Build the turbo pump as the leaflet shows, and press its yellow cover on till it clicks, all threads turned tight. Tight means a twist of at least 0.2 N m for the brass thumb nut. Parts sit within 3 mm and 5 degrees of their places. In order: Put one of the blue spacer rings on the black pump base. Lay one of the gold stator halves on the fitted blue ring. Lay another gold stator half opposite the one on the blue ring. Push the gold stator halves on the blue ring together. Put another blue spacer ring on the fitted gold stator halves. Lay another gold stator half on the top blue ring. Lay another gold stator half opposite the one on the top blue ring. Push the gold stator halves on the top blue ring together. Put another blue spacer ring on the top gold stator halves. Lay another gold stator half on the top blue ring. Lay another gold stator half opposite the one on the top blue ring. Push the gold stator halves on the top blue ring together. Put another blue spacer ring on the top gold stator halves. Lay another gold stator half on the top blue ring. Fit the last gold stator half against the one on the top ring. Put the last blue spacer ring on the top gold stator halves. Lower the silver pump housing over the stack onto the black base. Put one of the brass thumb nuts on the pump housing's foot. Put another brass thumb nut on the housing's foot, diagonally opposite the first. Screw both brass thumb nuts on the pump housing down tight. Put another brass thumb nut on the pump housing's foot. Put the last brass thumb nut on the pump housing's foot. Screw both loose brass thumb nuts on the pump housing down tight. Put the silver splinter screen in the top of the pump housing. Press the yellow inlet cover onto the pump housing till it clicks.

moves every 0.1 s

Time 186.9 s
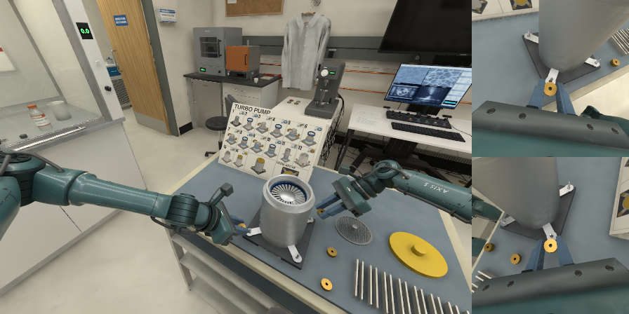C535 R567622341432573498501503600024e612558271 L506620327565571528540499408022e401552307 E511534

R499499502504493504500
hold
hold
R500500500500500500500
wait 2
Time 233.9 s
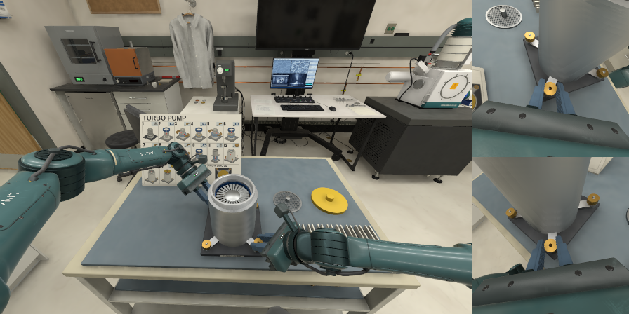C535 R514625319447571546566500575023e612566269 L481623354561570464449500414022e414556314 E511534

R503500500 L503501500
R502500502 L502500502
R501500503 L501499503
R500499503 L499500503
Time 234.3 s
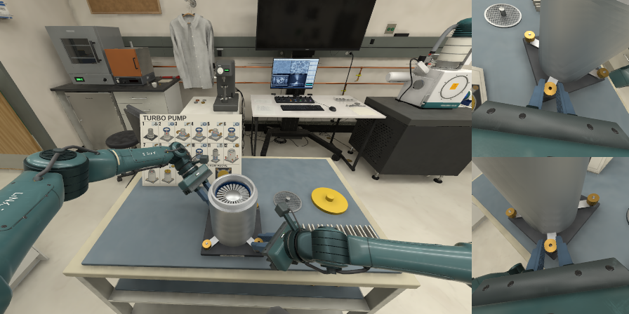C535 R515625320446571546565501576023e612565270 L482623355560571463448499414022e415556314 E511534

R498499502 L498500503
R497500501 L497500502
R499501501 L498501501
R500502500 L500501500
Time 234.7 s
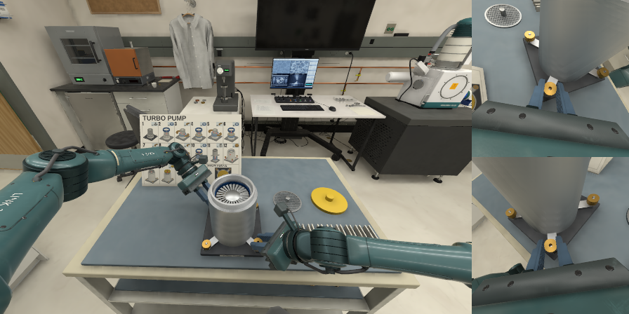C535 R514625320447571546566500576023e611565270 L481623355561570463449500414022e415556314 E511534

hold
L500501500
R500500500
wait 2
R500502500 L500502500
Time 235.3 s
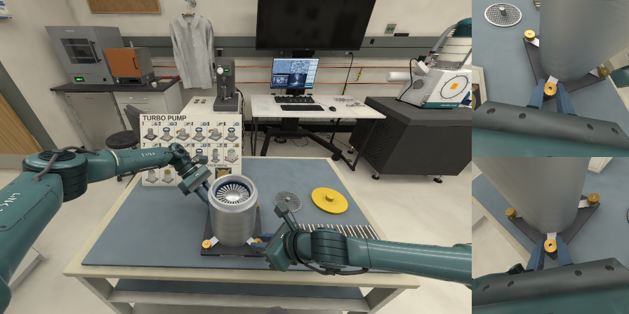C535 R514625319447571546566500575023e612566269 L482624355561570464449500414022e415556314 E511534

R500505500 L500504500
R500506500 L500506500
R500505500500500500510 L500505500500500500510
R500503501501500500505 L500503500500500500505
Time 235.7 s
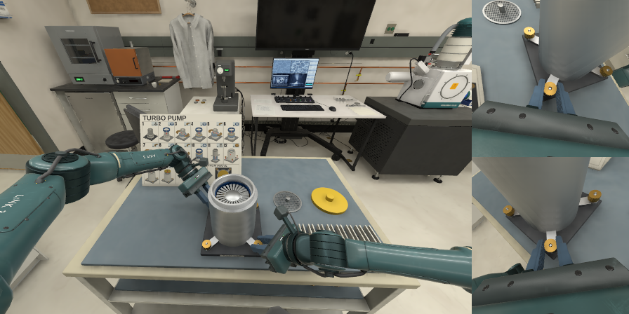C535 R514627319447571546566500575025e611567269 L481626355561570464449500414023e415558314 E511534

hold
R500500500500500500500
R500500499499500499500
R499502500497500496500e495490510 L500502500
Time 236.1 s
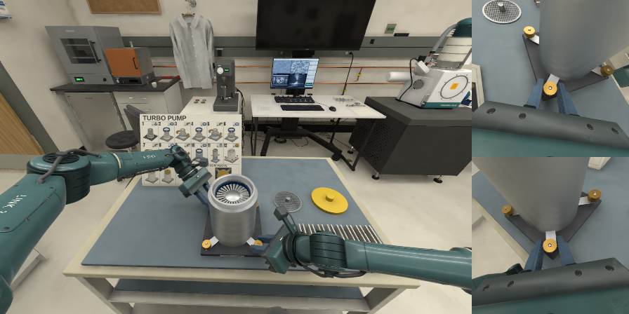C535 R514628319447571546566500575028e611567269 L482626355561570464449500414027e416558314 E511534

R500504500494500494500 L499504500
R507503497 L493503501
R511502496498500498500 L489501501
R500500504 L502500494
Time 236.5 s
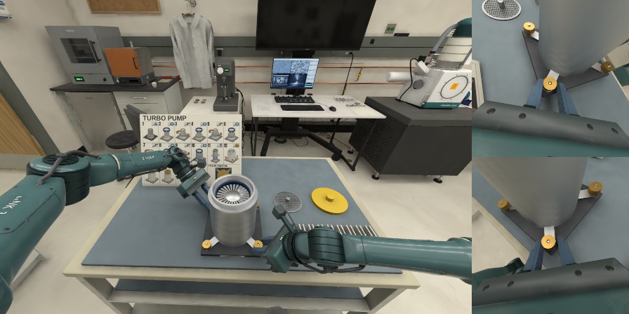C535 R516629318451577542565501576028e611564271 L479627355561570464449500414029e415558313 E511534

R487499514 L515500489
R485499510 L517501493
R493499499 L508501502
R506500487 L493500510
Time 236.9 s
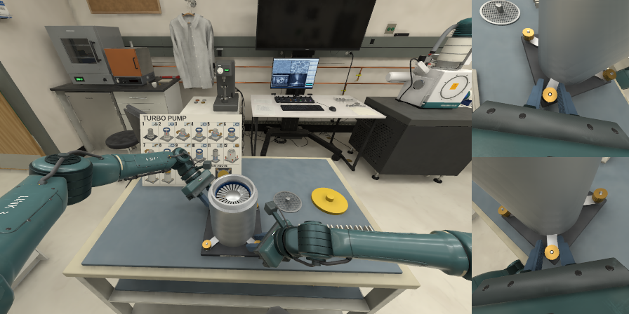C535 R512629321452577542566500575028e607565275 L484628354561570463449500414028e417559314 E511534

R516500483 L481499514
R514501490e513495489 L482499508501500500500
R507500502e505493498 L492499497
R495500513e493496509 L507500489
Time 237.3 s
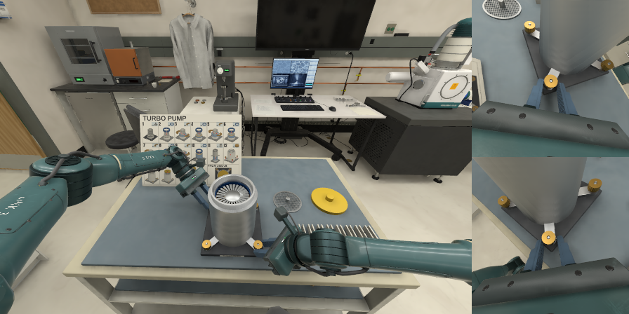C535 R517629317451577542566501576028e611563271 L479628356561571464449500414029e415559313 E511534

R484500517 L519500486
R485499511 L517501493
R493499499501501500500 L508501502
R505500488 L493500511
